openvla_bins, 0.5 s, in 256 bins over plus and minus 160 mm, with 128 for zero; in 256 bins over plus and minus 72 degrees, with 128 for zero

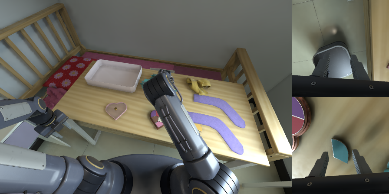R 108 10 888, 0 61 80, -45 -71 54, 50. L -408 172 605, 0 60 80, 49 -70 53, 43. Base. Camera 748, 0 -60 -80

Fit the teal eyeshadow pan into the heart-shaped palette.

129 136 141 128 128 128 116 128 128 128 128 128 128 99 128 128 128
